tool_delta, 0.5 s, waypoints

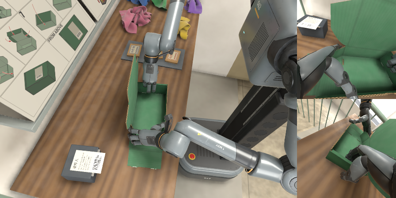R 34 755 599, 2 98 17, -14 17 -97, 35, tips 16 21 123, 26 73 124, 6 73 124, -13 41 64. L 16 759 372, 9 69 72, 96 -25 12, 96, tips 17 37 106, 32 -130 106, 6 -131 107, -20 -131 104. Base. Camera 808, 2 83 56, 100 -2 0

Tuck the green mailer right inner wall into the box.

R505500510477505503491t500504500i500496500m500496500r500499504 L493495505501500502500t491492505i500501501m500500500r500499500 B500500500
